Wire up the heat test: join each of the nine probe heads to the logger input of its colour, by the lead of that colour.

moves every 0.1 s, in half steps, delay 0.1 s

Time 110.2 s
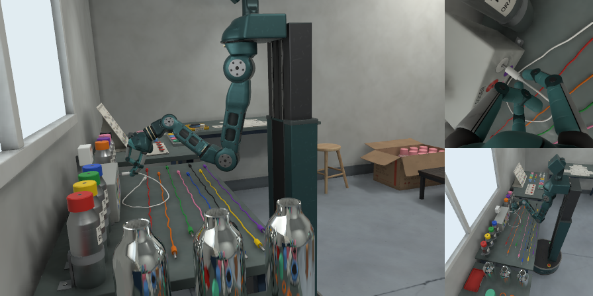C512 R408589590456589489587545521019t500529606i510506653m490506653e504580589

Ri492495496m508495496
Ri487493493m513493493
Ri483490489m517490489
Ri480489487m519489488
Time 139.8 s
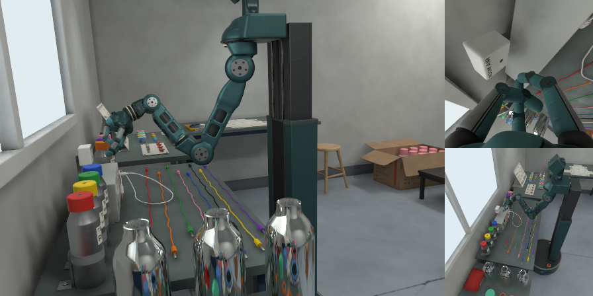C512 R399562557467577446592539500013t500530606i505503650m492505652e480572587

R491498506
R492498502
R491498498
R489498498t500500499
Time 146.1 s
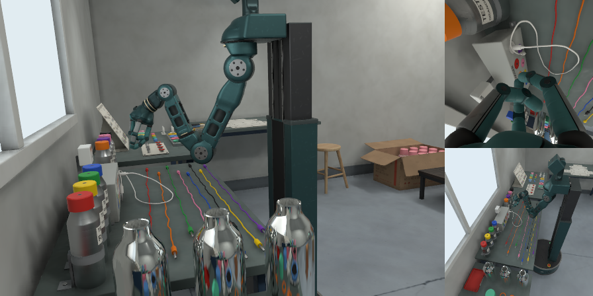C512 R416564595466591475581515443013t500530606i507504652m493504651e481573593

R509556586499568469500
R480572568503562467500
R463574545510548471500
R458568525513534477500t500500501
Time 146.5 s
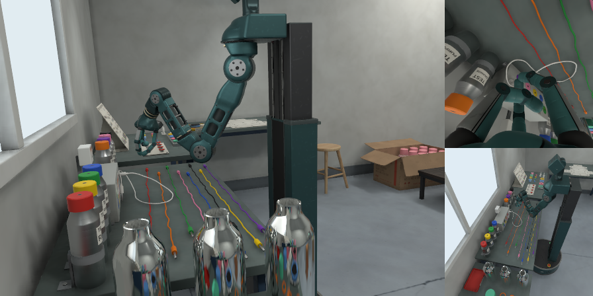C512 R415578610479597488551501414013t500530606i507504652m493504651e479572593

R466550514511520485500
R477532507508512492500
R489516505505506497500
R496506501503502497500
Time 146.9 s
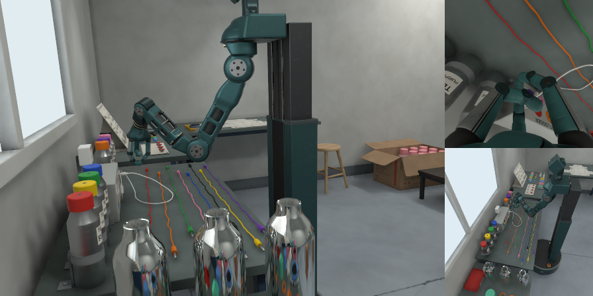C512 R410586612486599496541502409013t500530607i507504652m493504651e477570591

Rt500500499
R498500500
hold
hold
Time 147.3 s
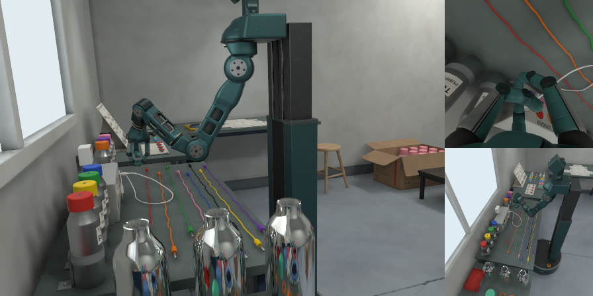C512 R410586612487599496541502409013t500530606i507504652m493504651e476570591

hold
Rt500490519i512507501m488507501
Rt500478533
Rt500479527
Rt500477520
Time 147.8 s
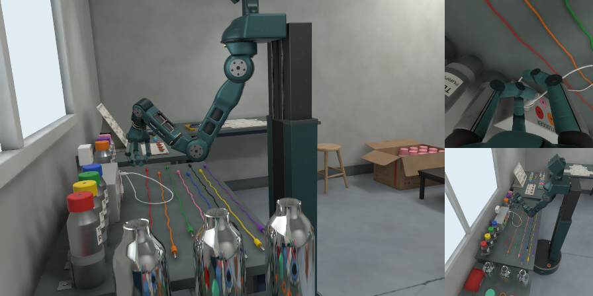C512 R410586612487599496541502409017t500512634i517510652m483510652e476570591

Rt500476513
Rt500476511
Rt500485506
Rt500496499
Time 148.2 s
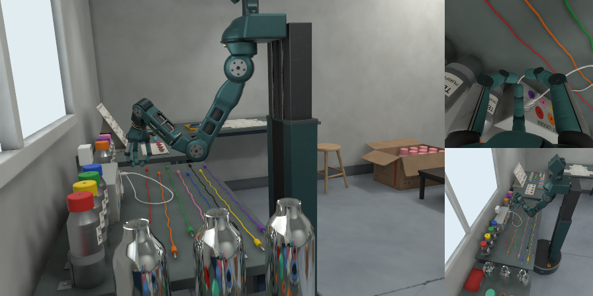C512 R410586612487599496541502409022t500485649i519511653m481511652e476570591

Rt500499498
Rt500493504
hold
Rt500495504
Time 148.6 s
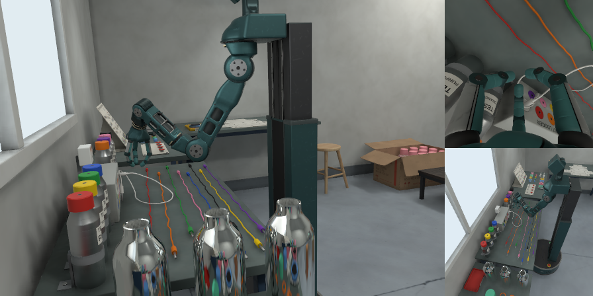C512 R410586612487599496541502409026t500480652i519511653m481511652e476570591

R498502498500502500500
R489516496500506500500
R480532492500512498500
R474538491499516496500
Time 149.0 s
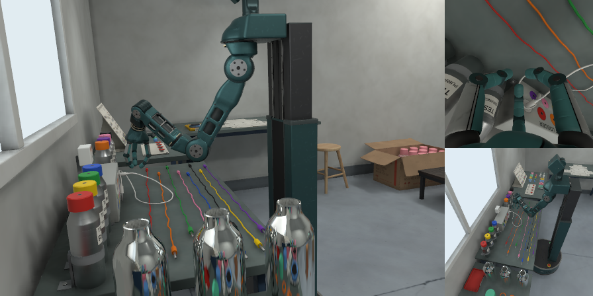C512 R408589612487599497537502407026t500478652i519511653m481511652e476570591

R474538491499516496500
R474538491499514496500
R478534493500512498500
R485520495500508500500
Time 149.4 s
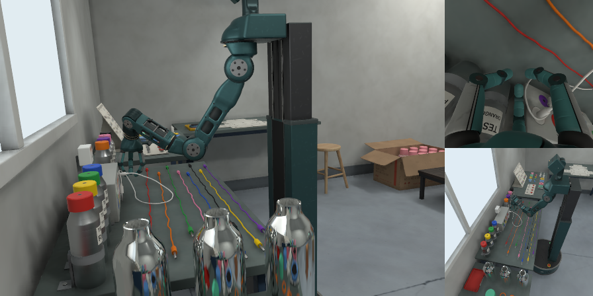C512 R402597610490599497527500404026t500478652i519511653m481511652e473568589

R493508497500504500500
hold
hold
R500500500
hold
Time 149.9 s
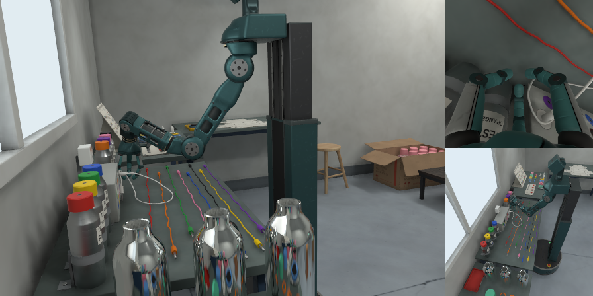C512 R401598610490599498525500403026t500478652i519511653m481511652e472568589

hold
R511498504496500509500
R522494507494500520500
R535490509492500528500
R542486505491500533500
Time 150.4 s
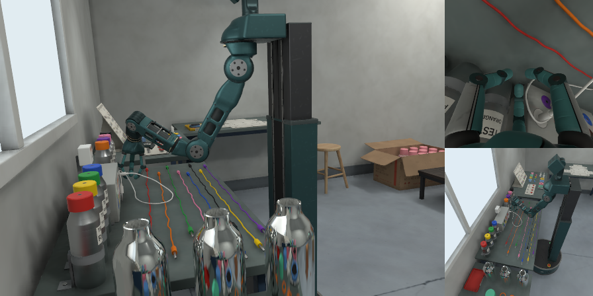C512 R405597611477597494525500403026t500478652i519511653m481511652e480573590

R542484497490500537500
R539484489488500539500
R529488481489500541500
R518490478489500541500
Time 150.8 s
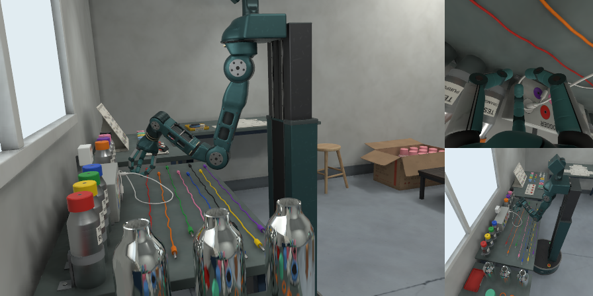C512 R412594608450586487525500403026t500478652i519511653m481511652e500580589

R504494479488500539500
R495498485489500535500
R492500490493500526500
R492500493495500515500
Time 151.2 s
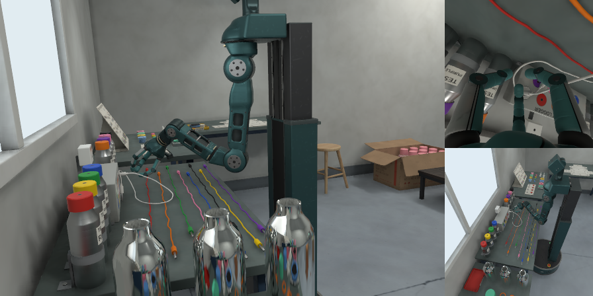C512 R411592605430570482525500403027t500478652i519511653m481511652e514582586

R495502497498500509500
hold
hold
R500500500
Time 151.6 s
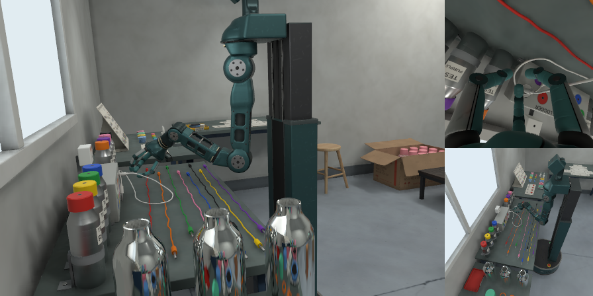C512 R411592604428567482525500403027t500478652i519511653m481511652e516582586

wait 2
R487506495
R476514491498500500500
R471518490
R472518492
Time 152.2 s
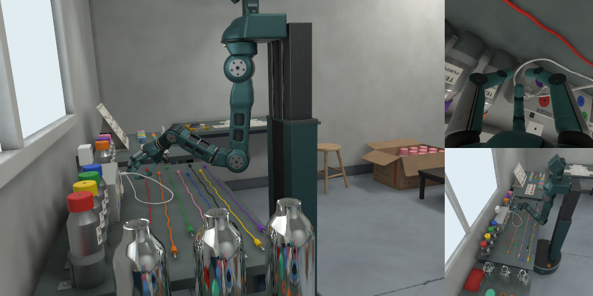C512 R407595603428566481525500403027t500478652i519511653m481511652e513581586

R478514495
R485510497
R491506498
hold
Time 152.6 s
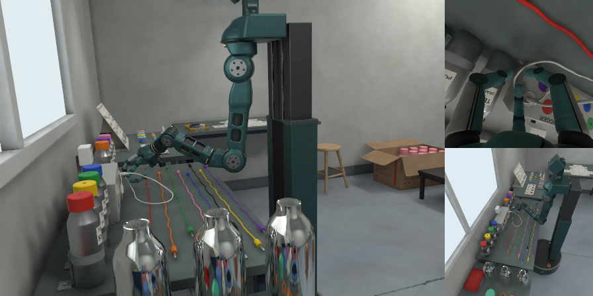C512 R403597602428566481525500403027t500478652i519511653m481511652e510581587

hold
R500500500
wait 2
Rt500519497i486492497m514492497
hold
Ri486492496m514492496
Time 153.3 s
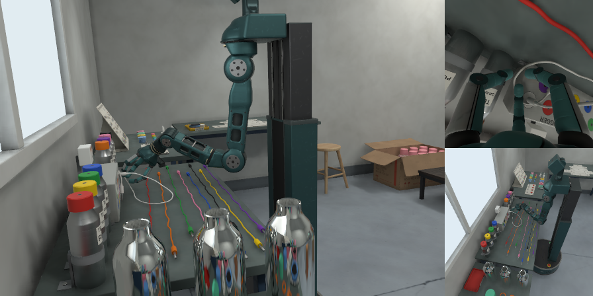C512 R403597602428566481525500403011t500488652i513507652m487507652e510581587

hold
hold
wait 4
R500494500
R502484502502500500500
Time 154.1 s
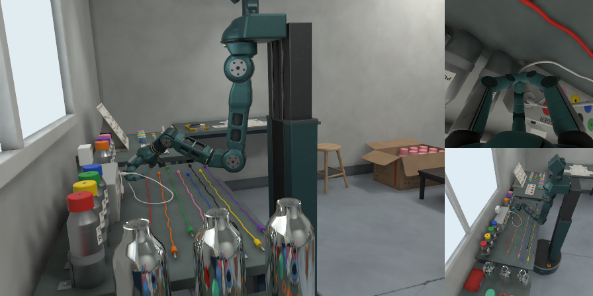C512 R403597602428566481525500403000t500493651i508504651m492504651e510581587

R503472503504500499500
R505464503508500498500
R503458503508498498500
R503458503507498496500
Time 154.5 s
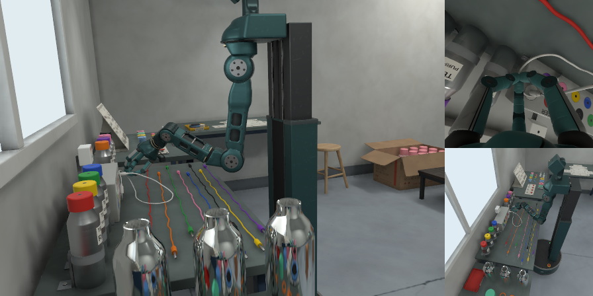C512 R404590603428568484525504403000t500493651i508504651m492504651e508581587

R501472504
R500488500502500500500
R500496500
R500498500
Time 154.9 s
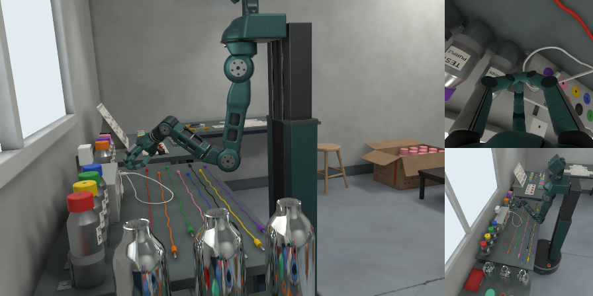C512 R404586603429569485526506404000t500493651i508504651m492504651e506581587

hold
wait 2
Rt500485501i511506501m489506501
hold
hold
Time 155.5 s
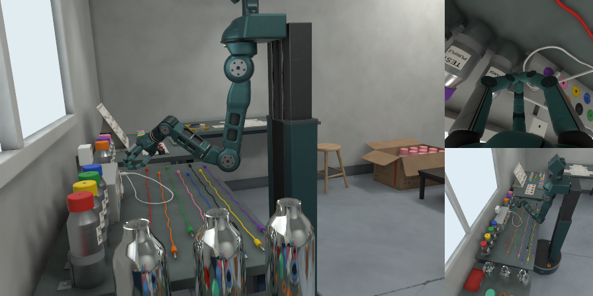C512 R404586603429569485526506404009t500487652i511506651m489506651e506581587

Ri505503501m495503501
hold
hold
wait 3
R508516500493500504500
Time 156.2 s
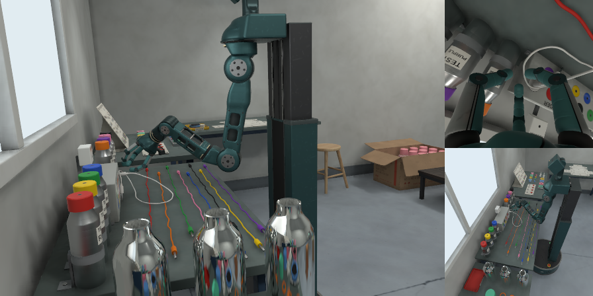C512 R404586603429569485526506404026t500479652i518511652m482511652e506581587

R515532501487502507500
R512540499488502511500
R505540497492500512500
R495538497496500511500
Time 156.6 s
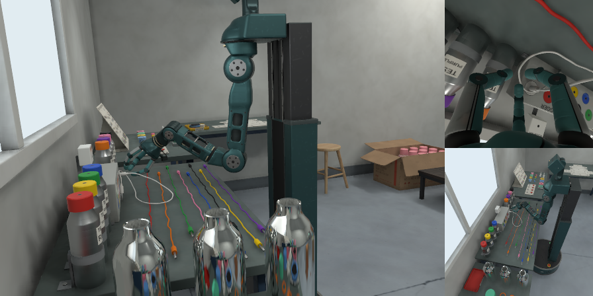C512 R406592603425563481525500403026t500479652i518511652m482511652e514582586

R485532495498500511500
R482524494
R485516495
R489506498
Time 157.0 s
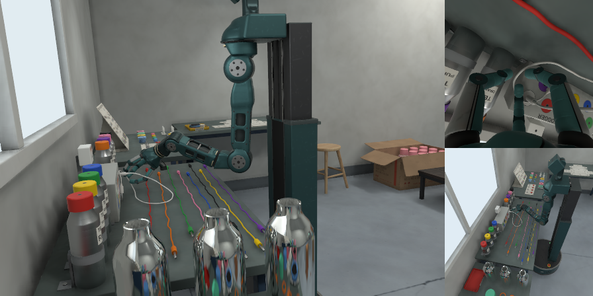C512 R403598602422559480525500403026t500479652i518511652m482511652e515582586

R494504499
hold
hold
hold
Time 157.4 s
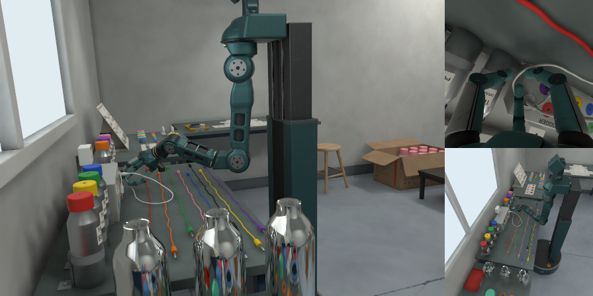C512 R402599602422559480525500403026t500479652i518511652m482511652e514582586

Rt500519497i486492497m514492497
hold
Ri486492496m514492496
Rm509495497
hold
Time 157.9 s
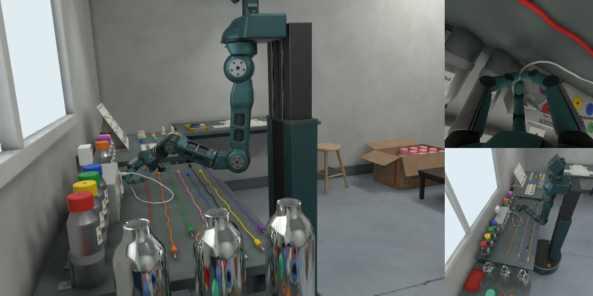C512 R402599602422559480525500403005t500492652i511506652m490506652e514582586

hold
hold
hold
hold
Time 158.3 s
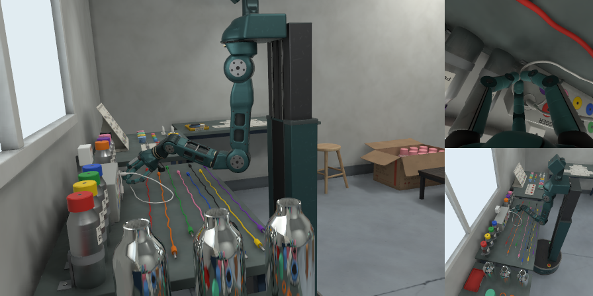C512 R402599602422559480525500403004t500492652i510506653m491505652e514582586

R500492500
R500482502503500497500
R501468504507500494500
R503458503508500492500
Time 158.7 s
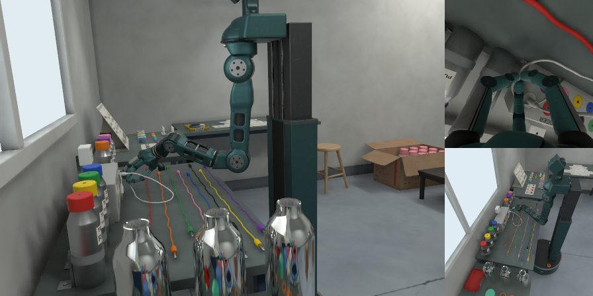C512 R402597602423560481525502403004t500492652i510506653m491505652e513581586

R502444502510498490500
R501434504512498489500
R503428505514498489500
R503426505514498489500
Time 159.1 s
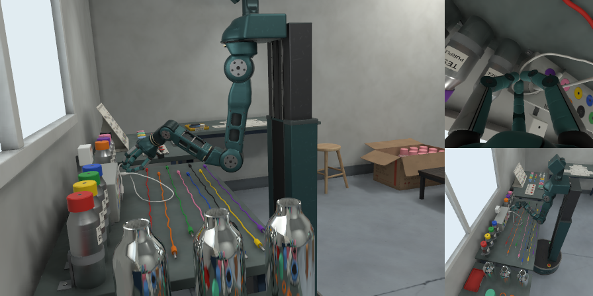C512 R403584603427567485526507404004t500492652i510506653m491505652e504580587

R504424507516496488500
R504424509516496490500
R504426509517496492500
R505428511517496492500
